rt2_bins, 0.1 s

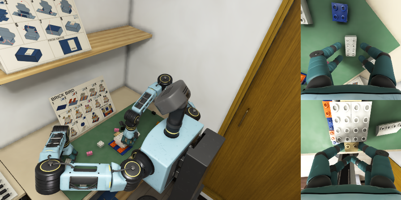R 323 -61 78, 1 -4 -100, -1 -100 4, 25, tips 18 -19 130, 19 22 131, -19 5 128, -19 -5 128. L 492 261 59, 0 0 -100, 77 64 0, 41, tips 18 29 131, 19 -29 131, -19 -28 131, -19 28 131. Base. Camera -180 582 1027, 43 -68 -59, -78 -61 14

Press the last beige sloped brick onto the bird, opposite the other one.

0 128 128 130 128 128 128 224 128 119 131 128 146 134 128 141 134 128 117 134 128 128 124 128 128 128 161 128 128 128 128 128 128 128 128 128 128 128 128 128 128 128
